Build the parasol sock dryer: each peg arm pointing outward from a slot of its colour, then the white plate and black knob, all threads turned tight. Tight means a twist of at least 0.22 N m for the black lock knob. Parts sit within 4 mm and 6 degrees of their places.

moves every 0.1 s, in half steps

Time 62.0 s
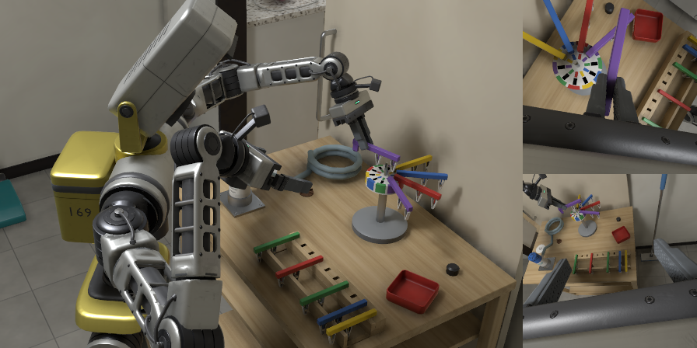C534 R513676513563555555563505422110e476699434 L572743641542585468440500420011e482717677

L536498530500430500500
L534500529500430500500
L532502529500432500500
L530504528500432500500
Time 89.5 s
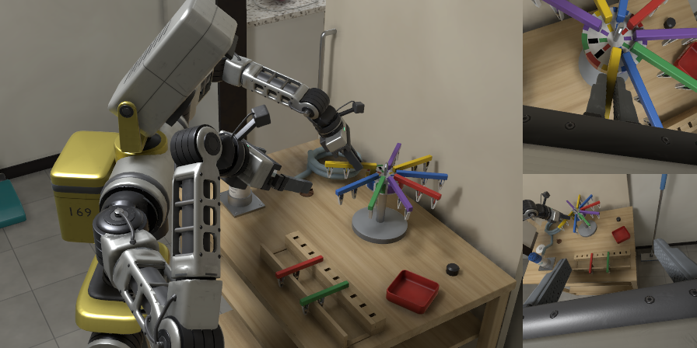C534 R513676513563555555563505422110e476699434 L569764649557582495492500400011e473705682

L500510500
L500512500
L500512500
L500510500
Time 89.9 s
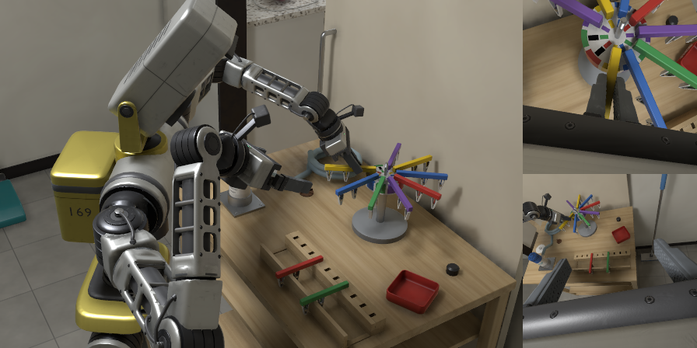C534 R513676513563555555563505422110e476699434 L569766649557582495492500400011e474706682

L500510500
L500510500
L500508500
L500506500
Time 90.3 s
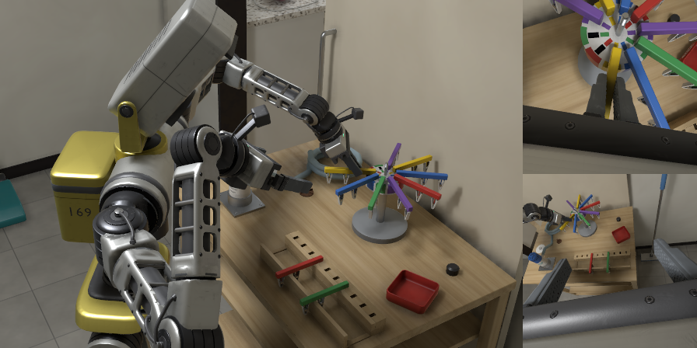C534 R513676513563555555563505422110e476699434 L569768649557582495492500400011e474706682

L500506500
hold
hold
L500500500500500500510
hold
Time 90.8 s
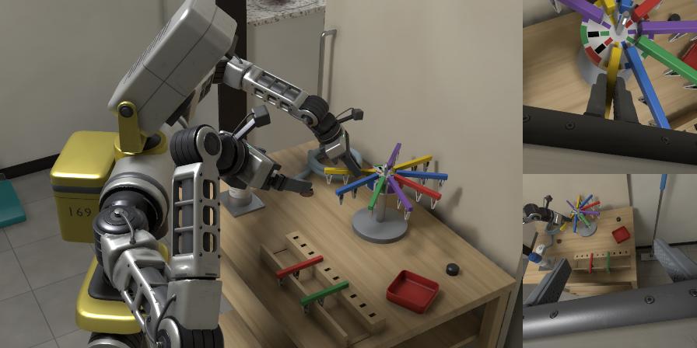C534 R513676513563555555563505422110e476699434 L569768649557582495492500400015e474706682

hold
hold
L500496500
L500484500
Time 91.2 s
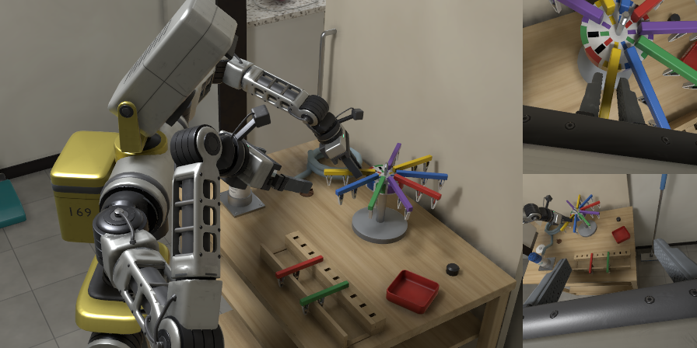C534 R513676513563555555563505422110e476699433 L569768649557582495492500400021e474706682

L499466498500500500506
L496446493500498500500
L489436480500496500500
L472454458502488501500
